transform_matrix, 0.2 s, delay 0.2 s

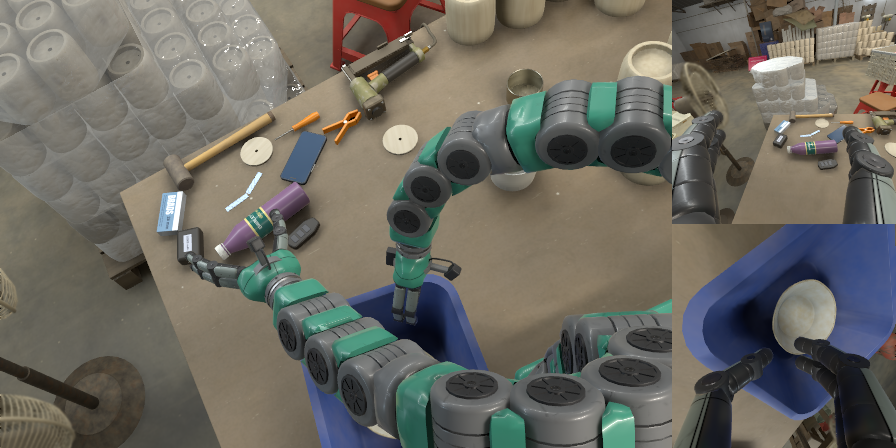R 318 396 198, -29 27 -92, -71 58 40, 23, tips 0 -21 146, 12 19 147, -12 20 146. L 444 612 455, 91 30 -29, 25 -95 -20, 126, tips 0 75 145, 12 -74 147, -12 -74 147. Camera -109 469 1332, 50 -1 -87, -36 -91 -20
right matrix: -0.640 -0.709 -0.295 0.318 -0.768 0.579 0.274 0.396 -0.024 0.402 -0.915 0.198; gripper: 0.023; thumb: 0.000 -0.021 0.146; index: 0.012 0.019 0.147; middle: -0.012 0.020 0.146
left matrix: 0.335 0.248 0.909 0.444 -0.112 -0.947 0.300 0.612 0.936 -0.202 -0.289 0.455; gripper: 0.126; thumb: 0.000 0.075 0.145; index: 0.012 -0.074 0.147; middle: -0.012 -0.074 0.147

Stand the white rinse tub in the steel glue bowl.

right matrix: -0.638 -0.709 -0.299 0.328 -0.770 0.578 0.270 0.389 -0.019 0.403 -0.915 0.219; thumb: 0.000 -0.021 0.145; index: 0.012 0.020 0.146
left matrix: 0.335 0.249 0.909 0.444 -0.112 -0.947 0.300 0.612 0.936 -0.202 -0.289 0.455
